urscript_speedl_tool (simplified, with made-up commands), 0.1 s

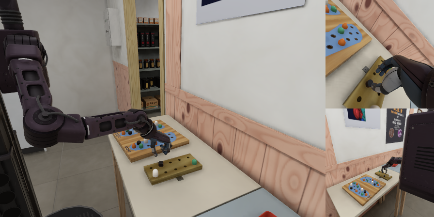R -16 414 636, 0 100 0, 89 0 46, 27, tips 13 20 104, 20 59 105, 5 59 105, -9 34 55, -18 32 50. Camera 491, -1 33 94, 100 2 0

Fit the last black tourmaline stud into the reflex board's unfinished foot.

speedl(in_tool([-0.009, -0.002, 0.002, 0.00, 0.00, 0.00]), a=5)
rq_move(171)
set_thumb([0.000, 0.000, 0.000])
set_index([0.000, 0.000, 0.000])
set_middle([0.000, 0.000, 0.000])
set_ring([0.000, 0.000, 0.000])
set_little([0.000, 0.000, 0.000])
